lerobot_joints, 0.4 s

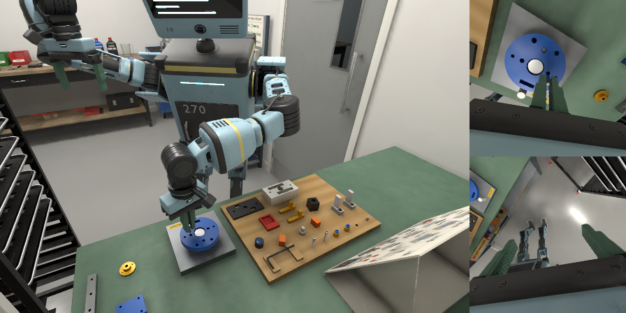R joints 138 47 -84 98 118 -115 58, 410 -257 410, 0 0 -100, 0 -100 0, 110. L joints 108 14 -100 66 -85 82 -75, 575 82 91, 0 1 -100, 79 -61 0, 6. Torso joints 480. Base. Camera 1008 296 603, -83 -16 -53, -19 98 0
{"right_j1.pos": 138.2, "right_j2.pos": 47.0, "right_j3.pos": -83.6, "right_j4.pos": 97.7, "right_j5.pos": 117.6, "right_j6.pos": -115.1, "right_j7.pos": 58.3, "right_grip.pos": 100, "left_j1.pos": 107.7, "left_j2.pos": 13.6, "left_j3.pos": -100.4, "left_j4.pos": 66.3, "left_j5.pos": -84.9, "left_j6.pos": 81.7, "left_j7.pos": -75.5, "left_grip.pos": 6, "t1.pos": 479.5, "forward.pos": 0.0, "left.pos": 0.0, "turn_left.pos": 0.0}

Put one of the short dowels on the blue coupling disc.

{"right_j1.pos": 138.2, "right_j2.pos": 47.0, "right_j3.pos": -83.6, "right_j4.pos": 97.7, "right_j5.pos": 117.6, "right_j6.pos": -115.0, "right_j7.pos": 58.3, "right_grip.pos": 100, "left_j1.pos": 107.3, "left_j2.pos": 14.0, "left_j3.pos": -100.5, "left_j4.pos": 66.5, "left_j5.pos": -85.3, "left_j6.pos": 80.8, "left_j7.pos": -76.0, "left_grip.pos": 0, "t1.pos": 479.5, "forward.pos": 0.1, "left.pos": 0.0, "turn_left.pos": 0.0}
